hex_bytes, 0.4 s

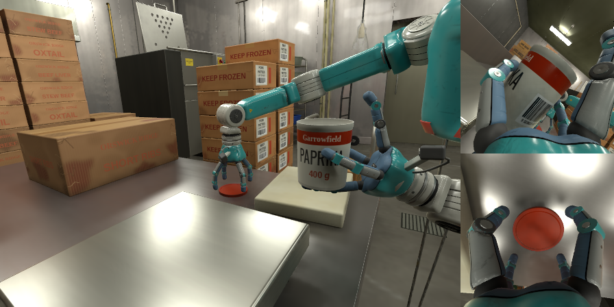R -4 292 749, -1 100 0, -47 -1 88, 110, tips 0 -62 123, 62 0 123, 0 62 123, -62 0 123. L 161 106 407, -87 -42 25, 41 -91 -11, 126, tips 0 97 106, 46 0 126, 0 -75 122, -45 0 126. Camera 326, -1 25 97, 100 5 0

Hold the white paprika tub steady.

7FA80B854800800800200800800800800800800800800800800800800800800800800800800000800800800800800800800800800800800800
